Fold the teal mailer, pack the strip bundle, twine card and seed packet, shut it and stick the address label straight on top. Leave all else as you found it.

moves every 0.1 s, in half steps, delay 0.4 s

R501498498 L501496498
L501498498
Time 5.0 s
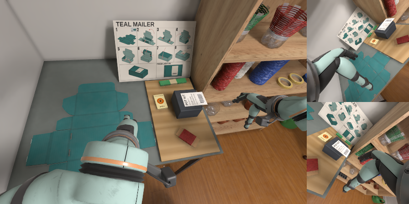C555 R586603315500600500495500600081t513490603i518589604m503590605e655587278 L495593281500600500506500400081t513510603i518411604m503410605e435577225

hold
R501498498e500500500 Le499490498
Re501498498 L502498499e498482493
R503498497e503496497 Le499478489
R503502497e503498497 L501500496e499478489
Re501496496 Le497474489
Re502494494 Le497468487
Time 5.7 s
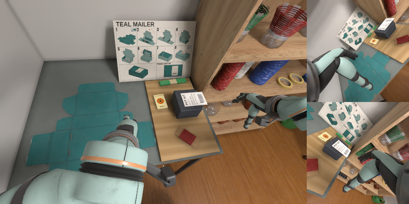C555 R586603315500600500495500600081t513490603i518589604m503590605e655587278 L495593281500600500505500400081t513510603i518411604m503410605e435577225

Re502492492 Le499464487
Re500490492 Le499462487
Re500490492 Le499462489
R501500498e500492492 Le500462492
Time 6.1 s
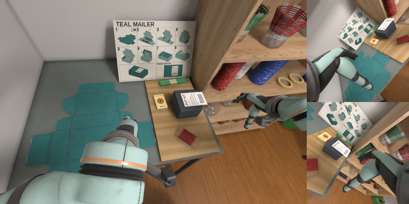C555 R586603315500600500495500600081t513490603i518589604m503590605e656585276 L495593281500600500505500400081t513510603i518411604m503410605e434571222

Re501492490 Le500462494
Re501490490 Le500460494
Re499488489 Le502460494
Re499490489 Le501464498
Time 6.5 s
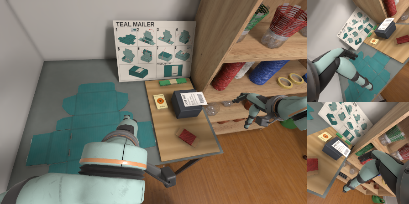C555 R586603315500600500495500600081t513490603i518589604m503590605e656582274 L495593281500600500506500400081t513510603i518411604m503410605e434563218

Re499490487 Le500464500
Re499488487 Le502462501
Re499488487 L501498496e502464501
R501498498e499488489 L501496496e501466502
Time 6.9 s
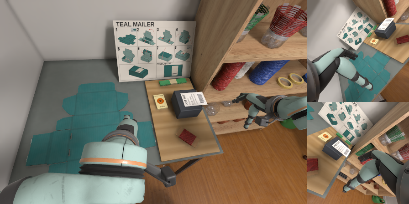C555 R586603315500600500495500600081t513490603i518589604m503590605e657579271 L495593281500600500505500400081t513510603i518411604m503410605e434554216

R501496498e499490489 Le501470504
Re498492491 Le503476505
R501496496e500492494 Le501480504
Re500494494 Le501486504
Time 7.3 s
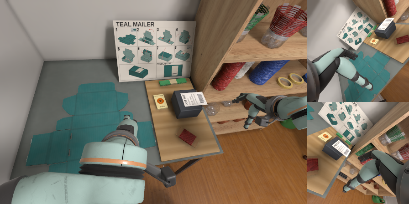C555 R586603315500600500494500600081t513490603i518589604m503590605e657576268 L495593281500600500506500400081t513510603i518411604m503410605e434546216

L501494498
Re499496498 Le501492502
R501494498
hold
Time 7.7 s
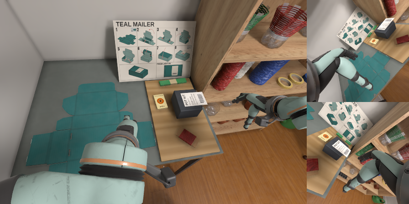C555 R586603315500600500494500600081t513490603i518589604m503590605e656573266 L495593281500600500506500400081t513510603i518411604m503410605e434540216

L503496497
hold
hold
hold
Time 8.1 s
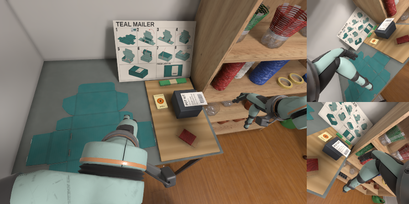C555 R586603315500600500495500600081t513490603i518589604m503590605e656572266 L495593281500600500506500400081t513510603i518411604m503410605e434538216

hold
L505496497 B501500502
L509496498500502500500 B502501504
L513496499500504500500 B503501506
L515498498 B503502508
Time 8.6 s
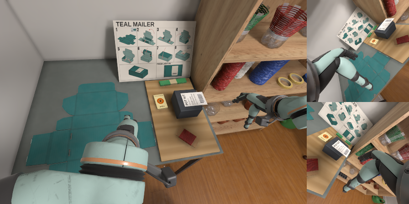C555 R586603315500600500495500600081t513490603i518589604m503590605e656572266 L495593281500600500506500400081t513510603i518411604m503410605e434538217

L518498497500504500500 B504502510
L520496496500506500500 B505502511
L526496498500506500500 B506503513
L530496499502506501500 B507504515
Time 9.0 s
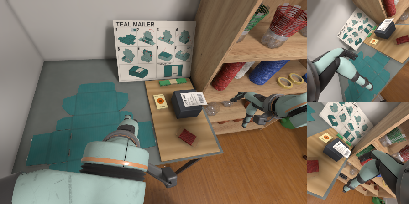C555 R584603316500600500493500600081t513490603i518589604m503590605e655572267 L496593281500600500505500400081t513510603i518411604m503410605e434538217

L530496499502506501500 B508503517
L532496499500508500500 B508503518
L537496499500508500500 B509504520
L538496495501508498500 B509505521
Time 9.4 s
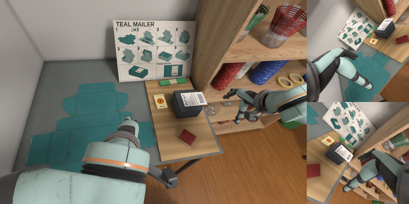C555 R577603319500600500489500599081t513490603i518589604m503590605e651572273 L496593280500600500505500400081t513510603i518411604m503410605e433538219

L538498496501508498500 B510505521
L540498497500510500500 B510505522
L542498499500510500500 B510505523
L543496498500508500500 B510505523
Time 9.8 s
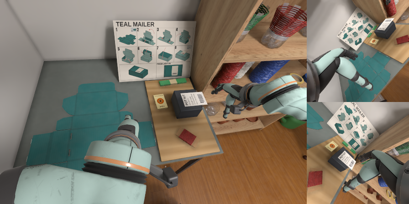C555 R569603323500600500484500599081t513490603i518589604m503590605e644572281 L496593281499600500505500400081t513510603i518411604m503410605e432537221

L544496497500510500500 B511505523
L542496497500510500500 B511505524
R501498498 L542496497501510498500 B510504524
L542496498501510498500 B510504523
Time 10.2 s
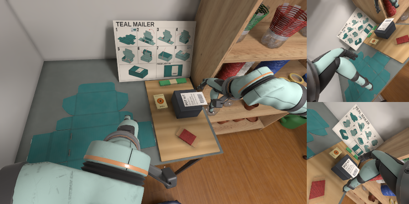C555 R555603328500600500477500597081t513490603i518589604m503590605e635572291 L496593281500600500505500400081t513510603i518411604m503410605e431536224

L541496496500508500500 B510505522
L540498496500508500500 B510505521
L537498497500508500500 B509504520
L534496498500508500500 B509504520
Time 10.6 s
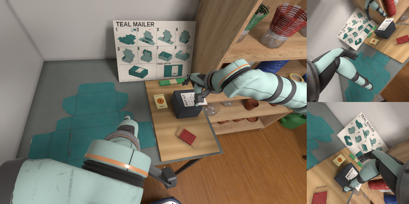C555 R542603332500600500470500595081t513490603i518589604m503590605e624572301 L496593281500600500505500400081t513510603i518411604m503410605e430534226

L534496496500508500500 B508504519
L531498497501508498500 B507504517
L530498496501506498500 B507503515
L525496496500504500500 B507503514
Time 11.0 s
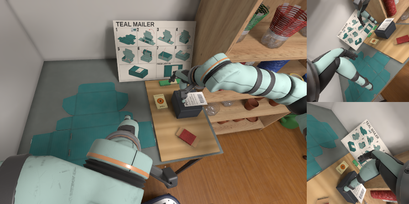C555 R530603334500600500464500593081t513490603i518589604m503590605e614572309 L496593281499600500506500400081t513510603i518411604m503410605e430533229

L523496500500504500500 B506503512
L518498499500506500500 B504502510
L515498497 B503501508
L514496496500502500500 B503501506
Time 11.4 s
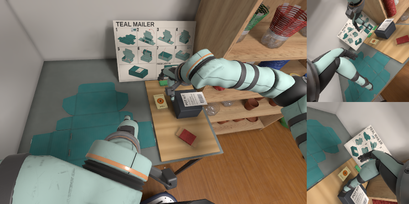C555 R521603336500600500459500591081t513490603i518589604m503590605e605572315 L496593280500600500506500400081t513510603i518411604m503410605e429532230

L510496498 B502501504
L504498498
hold
hold
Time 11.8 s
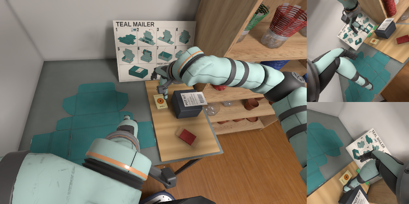C555 R516603336500600500456500590081t513490603i518589604m503590605e600572318 L495593281500600500505500400081t513510603i518411604m503410605e429531231

hold
E492509
E474530
E456552
E449560
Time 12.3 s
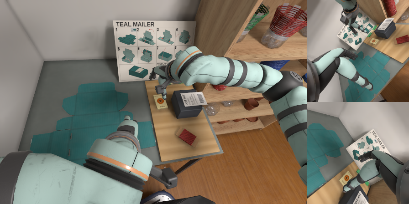C555 R515603336500600500456500590081t513490603i518589604m503590605e599572319 L496593280500600500506500400081t513510603i518411604m503410605e429531231

E461546
hold
hold
hold
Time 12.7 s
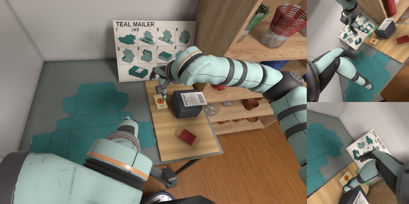C555 R515603337500600500456500590081t513490603i518589604m503590605e599572319 L496593281500600500506500400081t513510603i518411604m503410605e429531231

hold
hold
hold
hold
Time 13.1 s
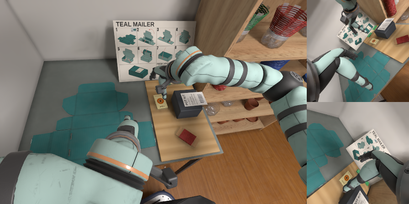C555 R515603337500600500456500590081t513490603i518589604m503590605e599572319 L496593280500600500506500400081t513510603i518411604m503410605e429531231

Rm500497500
Ri498500500m500480498
Ri496500500m501457483
Ri495500500m502453463
Rm501470463
Rm501489477
hold
Rm500499495
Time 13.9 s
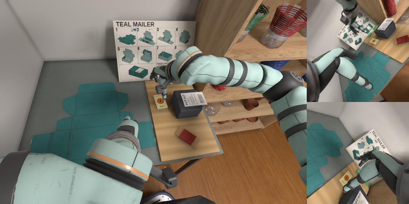C555 R515603337500600500456500590071t513490603i515589604m504557597e599572319 L496593281500600500506500400081t513510603i518411604m503410605e429531231

Rt500501501i500498501 L500498500
R502512492499496497500t500507501i500493500 L480516522501502503500
R503530484499490493500t500510499i500488493 L457536550500504504500
R503538481500486491500t500512494i500488489 L443546566499506506500
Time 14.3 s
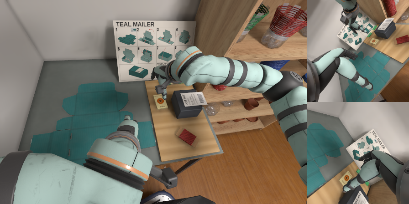C555 R515603337500600500456500590060t513490603i513587604m505537566e599572319 L496593281500600500506500400081t513510603i518411604m503410605e429531231

R503540481500486491500i500490487 L439550570501506507500
R503540479498486490500i500497494 L440550568503506508500
R505538480498486490500t497499492i500498496 L442548567503508508500
R505538480498486490500 L443548566503508508500
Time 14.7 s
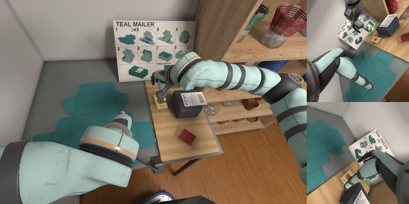C555 R516608335504600500451502587048t512496603i513576602m505537563e599574319 L490598288497600499504500400081t513510603i518411604m503410605e427536232

R505540480500486491500t499499489 L442548567503506508500
R503540479500486491500t499501493 L441548569501506507500
R503538481498486490500t500502497i500499500 L442548567501506507500
R504524488498490495500t500504501i501495500m500500499 L461530543
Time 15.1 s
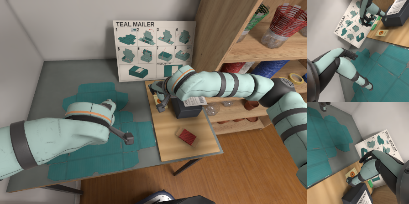C555 R516617331511599499442507581033t514508601i513569592m505537562e599579318 L476610304492600500498500400081t513510603i518411604m503410605e423548233

Rt500502498i500500501m501500500 L486510515504502502500
Ri500501500
hold
L502496496
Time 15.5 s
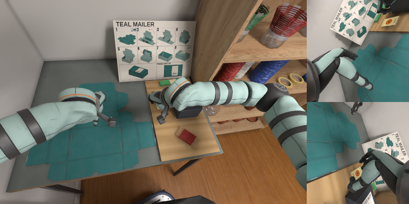C555 R517626327518598500435512575032t513508593i513569591m505537562e599583317 L463621319487599500494499400081t513510603i518411604m503410605e424558237

Rm499500500
L501496498
R499496497
L502494496
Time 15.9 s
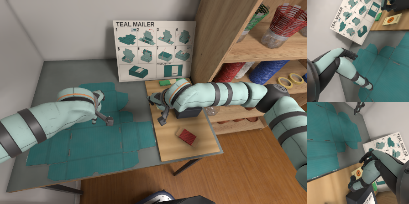C555 R517627327518598500434512574030t513510591i513568591m506537562e599584317 L463621320487599501493500400081t513510603i518411604m503410605e424559237

hold
hold
R501496498
Le501512503
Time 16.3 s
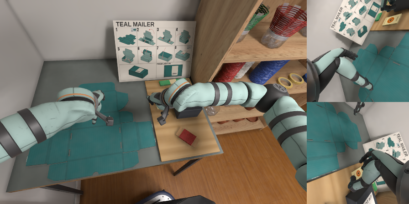C555 R517627327518598500434512574030t513510591i513569591m505537562e599584317 L463621320487599501493500400081t513510603i518411604m503410605e424559237

Le494548495
Le495582493
L501498498e501596494
Le510602494
Le521604497
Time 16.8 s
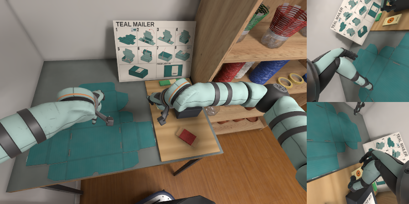C555 R517626327518598500434512574030t513510591i513569591m505537562e599584317 L463621320486599501493500400081t513510603i518411604m503410605e424560237

Le532602498
Le544602502
Le558600504
L501498498e570594508
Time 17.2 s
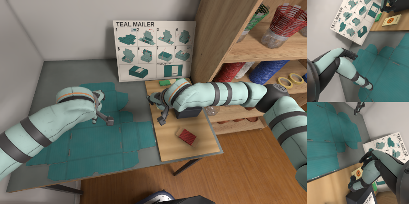C555 R517626327518598500434512574030t513510591i513569591m505537562e599584317 L463621320487599501493500400081t513510603i518411604m503410605e424579235

Le582586509
Le594576513
Le587556514
L502498496
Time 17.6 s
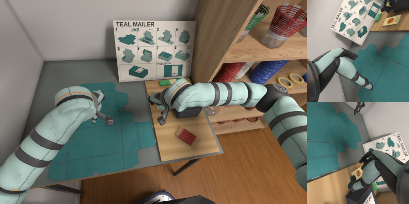C555 R517626327518598500434512574030t513510591i513569591m505537562e599584317 L463621320487599501493500400081t513510603i518411604m503410605e433601235

hold
hold
Le507502504
Le524510505
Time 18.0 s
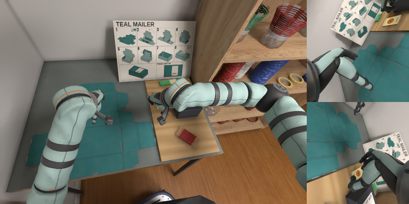C555 R517626327518598500434512574030t513510591i513569591m505537562e599584317 L463621320488599501493500400081t513510603i518411604m503410605e451617237

Le543516508
Le551516510
Le542512510
hold
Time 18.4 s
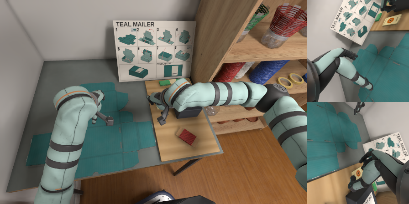C555 R517626327518598500434512574030t513510591i513569591m505537562e599584317 L463621320487599501493500400081t513510603i518411604m503410605e453618237

hold
hold
R491510496 L464508487500500504500e452494481
R481524493 L428518474498502508500e423492462
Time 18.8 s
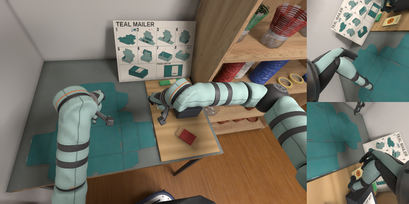C555 R517626327518598500434512574030t513510591i513569591m505537562e599584317 L463621320487599501493500400081t513510603i518411604m503410605e462622239

R475528492 L413522468496502507500e435496459
R477528493 L415522469496502507500
R479530492 L418522471496502507500
R481528493 L421522470496504509500
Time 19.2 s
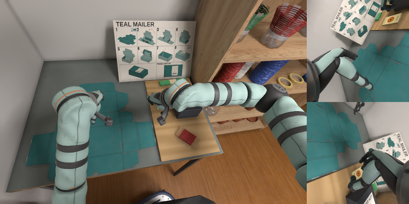C555 R517628327518598500434512574030t513510591i513569591m505537562e598585317 L460622319485599501493500400081t513510603i518411604m503410605e459622237

R484530497 L419522469497504510500
R486532497 L418520471498502508500
R489532499 L418522471496502507500
R492532503 L420524472497502510500
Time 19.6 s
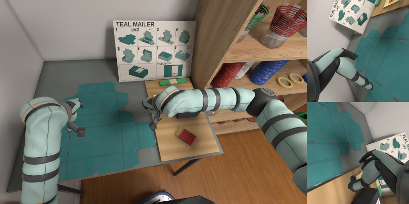C555 R511635326518598500434512574030t513510591i513569591m505537562e593589316 L441627312480598499492497400081t513510603i518411604m503410605e447622228

R496534504 L425532476498502508500
R499534506 L433544483497502505500
R500536504 L453562495
R500532504 L475572506500500504500
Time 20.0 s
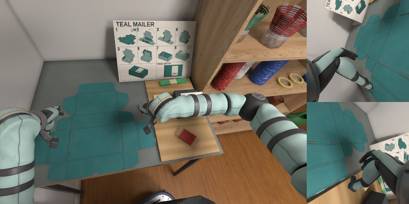C555 R508642326518598500434512574030t513510591i513569591m505537562e590594314 L422633306474596497489494401081t513510603i518411604m503410605e439621221

R501518503 L491546505
hold
R503496499 L504498500
hold
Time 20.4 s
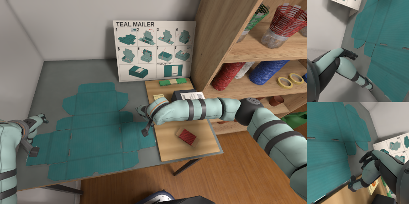C555 R507650327518598500434512574030t513510591i513569591m505537562e589598312 L408642303470595495488491401081t513510603i518411604m503410605e436620216

hold
hold
hold
L504496500
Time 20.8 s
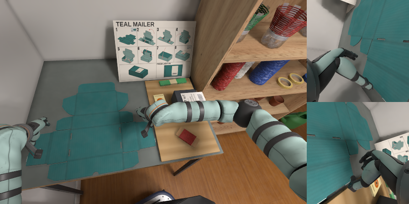C555 R507653327518598500434512574030t513510591i513569591m505537562e589600312 L406650304468595495488491401081t513510603i518411604m503410605e437621215

hold
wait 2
R503526499 L504524497
R504550500 L504550497
R504542497 L503542499
